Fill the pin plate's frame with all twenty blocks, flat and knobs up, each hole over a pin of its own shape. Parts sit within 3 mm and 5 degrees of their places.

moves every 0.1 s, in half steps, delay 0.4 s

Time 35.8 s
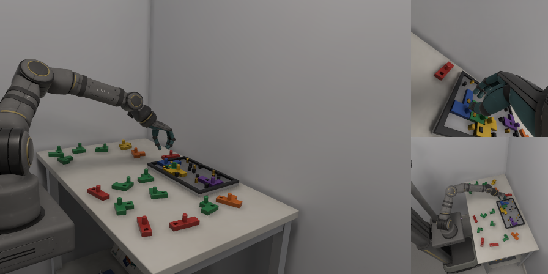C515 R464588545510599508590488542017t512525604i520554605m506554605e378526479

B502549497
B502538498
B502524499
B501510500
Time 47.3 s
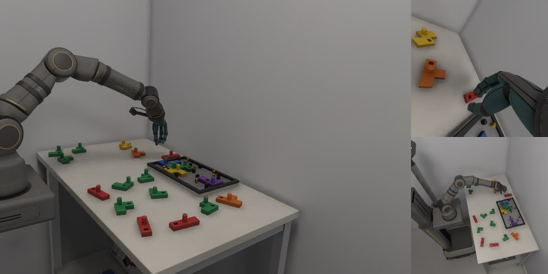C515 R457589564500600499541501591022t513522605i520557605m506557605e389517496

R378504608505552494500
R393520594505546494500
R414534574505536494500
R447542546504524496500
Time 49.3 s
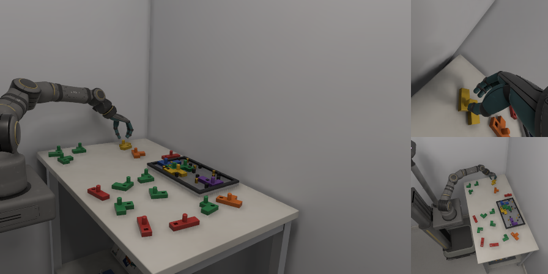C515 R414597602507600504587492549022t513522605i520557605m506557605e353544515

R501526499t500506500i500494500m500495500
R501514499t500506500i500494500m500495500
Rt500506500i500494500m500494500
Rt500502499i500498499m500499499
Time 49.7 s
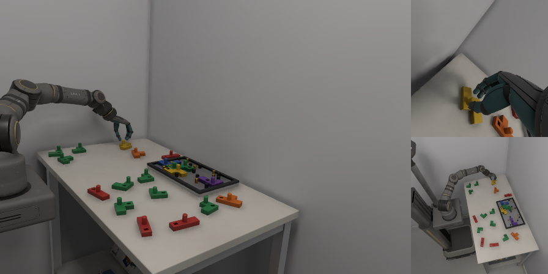C515 R414600602507600504587492548015t513526605i520554606m506554605e353545515

Rt500507497i499497498m499497498
R501502499t500508497
Ri499496499
Rm500496499
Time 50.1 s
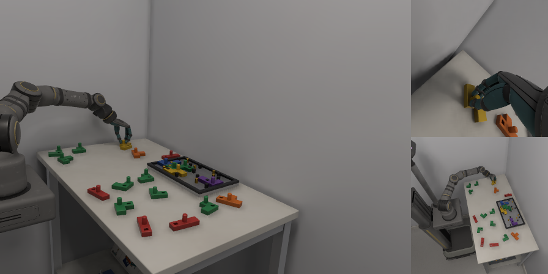C515 R414603602507600504587492548007t513530606i520549606m506550606e353547516

hold
R501482499
R501448499e498482496
R504422496501498501500e500468492
R511414488500494500500
R532428467500486500500
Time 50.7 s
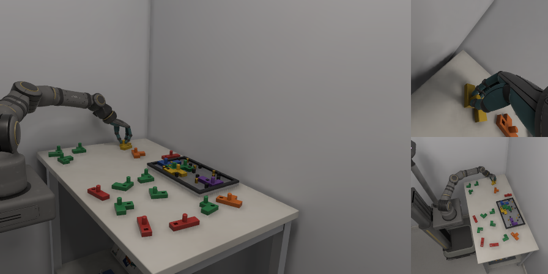C515 R414603602507600503587492548006t513531605i520549606m505550605e353547516

R563448436500474500500
R592472405500462500500
R610490384500454500500
R614498377500450500500
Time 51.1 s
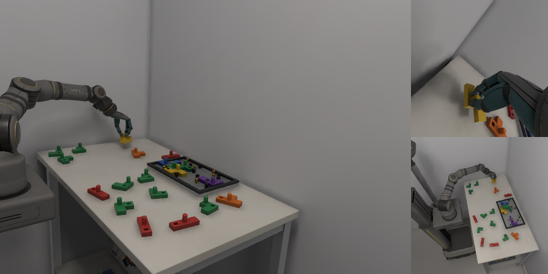C515 R414593601507600504587492549006t513531605i520549606m505550606e353542515

R613500378499450499500e622404419
R612496380499450499500e628430416
R612496383499450499500e621456420
R614494380500448500500e614478431
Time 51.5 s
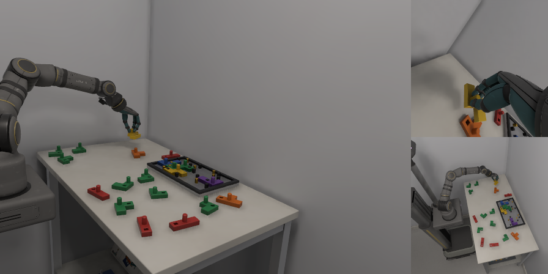C515 R428586588506600505576492565006t513531605i520549606m505550606e358525507

R619494378501448499500
R621496375501446499500
R624498372501446499500
R625500371500446500500
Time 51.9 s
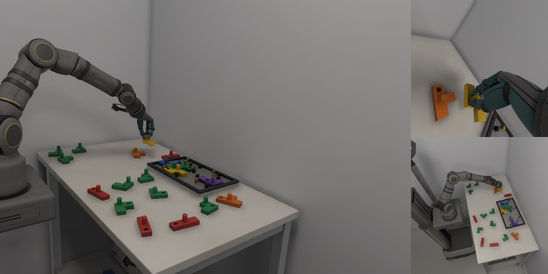C515 R447587567504600506554493584006t513531605i520549606m505550606e379511494

R624504372500448500500
R612510383500452500500
R593520401500460500500
R563524428500472500500
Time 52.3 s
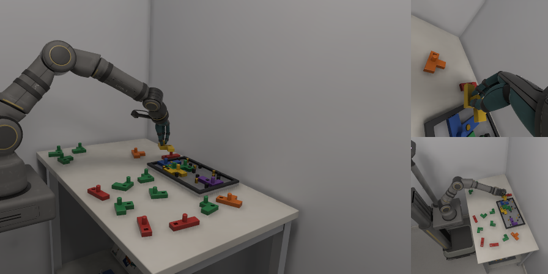C515 R467586547503600507526492596006t513531605i520549606m505550606e397513485

R536524457500484500500
R516516482
R505508494
hold
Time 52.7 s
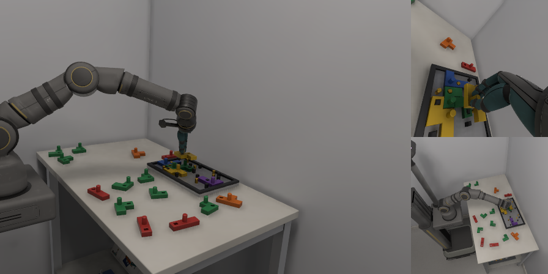C515 R487587527501600508497492600006t513531605i520549606m505550606e417527479

hold
hold
hold
hold
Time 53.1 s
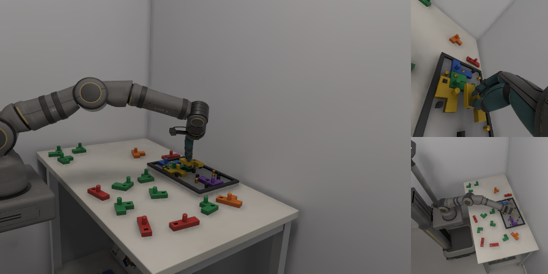C515 R492591522500600507490493599006t513531605i520549606m505550606e422535476

hold
R499500501
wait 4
R500506497501498496500
R498516496504498493500
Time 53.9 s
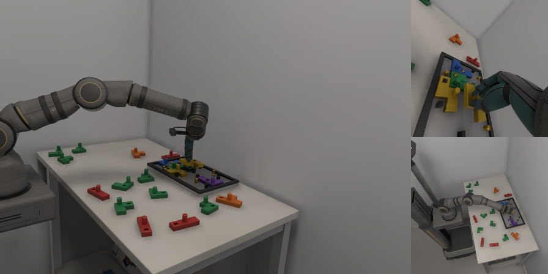C515 R492591522500600508490493599006t513531605i520549606m505550606e422535476

R498520496
R499522499501500496500
R500518500
R500518500
R500516500e502508507
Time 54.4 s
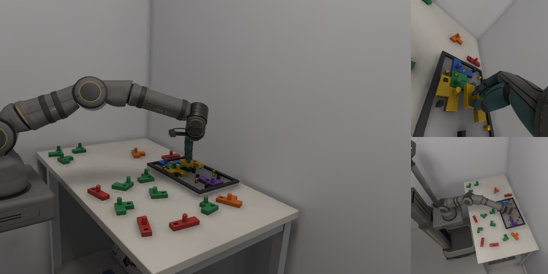C515 R492592522502600508489492599006t513531605i520549606m505550606e422534476

R501518499e502510507
R500518500
R500518500
R500512500
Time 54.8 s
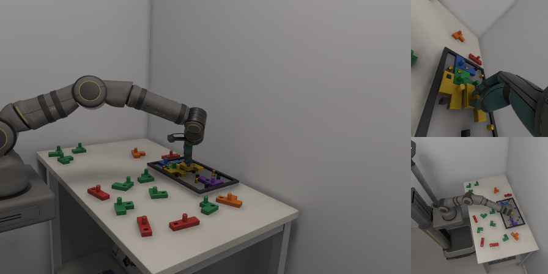C515 R492596522504600509489492599006t513531605i520549606m505550606e422534476

hold
hold
hold
R500498500t501504499i500498499m500498499
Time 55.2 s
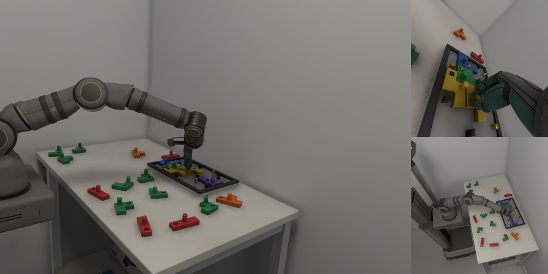C515 R492599522504600509489492599006t513531605i520549606m505550606e422535477

R500496500t501500500i500500501m500499500
Rt500499500i500501500m500501500
Rt500498500i500502500m500502500
Rt500498500i500502500m500503500
Rt500497500i500503500m500503500
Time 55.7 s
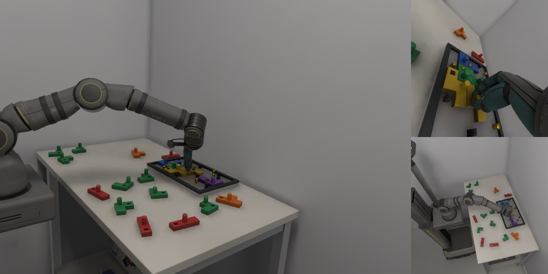C515 R492600522504600509489492599007t513530605i520549606m505550606e422535477

Rt500496500i500504500m500503500
Ri500503499
Rm500501499
hold
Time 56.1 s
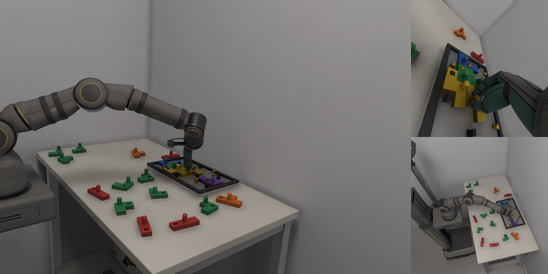C515 R492599522504600509489492599011t513528605i520551606m505552606e422535477

R500486500t500497499i500503500m500503499
R500460500m500503500
R493442493500498500500
R475444480500494500500
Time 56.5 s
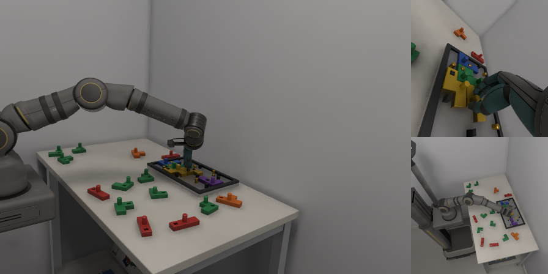C515 R492599522504600509489492599017t513524605i520554605m505554605e422535477

R448460459500490503500
R416478438500484503500
R393490419500480503500
R377498410499476501500e431414472
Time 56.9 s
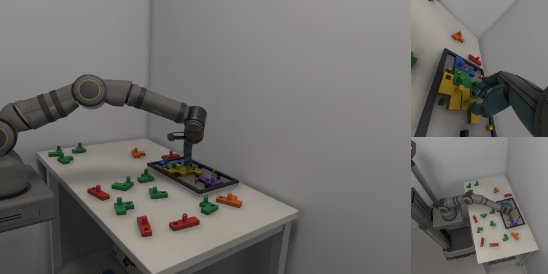C515 R491592521504600509488492599023t513522604i520557605m505557605e420531476

R372500406499474504500e431424469
R371500404497474506500e432436468
R372500406497474506500
R372500406499474504500
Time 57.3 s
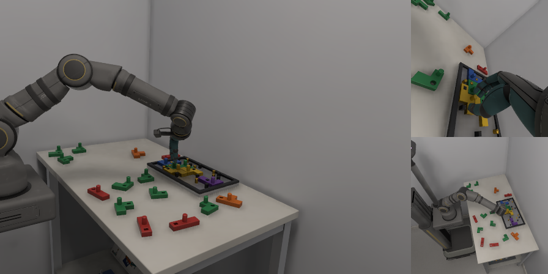C515 R477589510503600510480491597023t513522604i520557605m505557605e413520473

R372502406499474504500
R375506406497474503500
R382514412496476504500
R400528426496478504500
